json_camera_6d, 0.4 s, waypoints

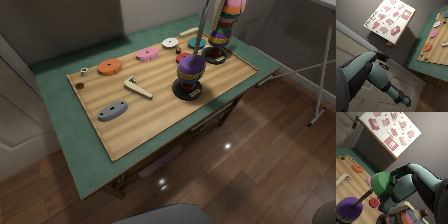R 127 -322 351, -27 44 85, -64 -75 18, 62, tips 14 0 94, 20 75 108, 1 75 108. L -438 -95 87, -8 41 91, 14 91 -39, 81, tips 13 22 97, 18 -100 98, 3 -101 99. Base. Head -14 43. Camera 506, 6 -56 -83
{"right": {"position": [0.127, -0.322, 0.351], "rotation": [-0.716, 0.500, -0.487, -0.642, -0.745, 0.178], "gripper": 0.062, "thumb": [0.014, 0.000, 0.094], "index": [0.020, 0.075, 0.108], "middle": [0.001, 0.075, 0.108]}, "left": {"position": [-0.438, -0.095, 0.087], "rotation": [0.986, -0.099, 0.133, 0.144, 0.908, -0.393], "gripper": 0.081, "thumb": [0.013, 0.022, 0.097], "index": [0.018, -0.100, 0.098], "middle": [0.003, -0.101, 0.099]}, "base": [0.000, 0.000, 0.000], "head": [-0.251, 0.749]}

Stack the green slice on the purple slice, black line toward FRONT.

{"right": {"position": [0.107, -0.299, 0.372], "rotation": [-0.707, 0.505, -0.495, -0.650, -0.740, 0.172], "gripper": 0.047, "thumb": [0.013, 0.007, 0.093], "index": [0.020, 0.060, 0.108], "middle": [0.002, 0.060, 0.106]}, "left": {"position": [-0.438, -0.095, 0.087], "rotation": [0.986, -0.099, 0.132, 0.144, 0.909, -0.392], "gripper": 0.080, "thumb": [0.013, 0.022, 0.097], "index": [0.018, -0.100, 0.098], "middle": [0.003, -0.100, 0.099]}, "base": [0.000, 0.000, 0.000], "head": [-0.251, 0.749]}
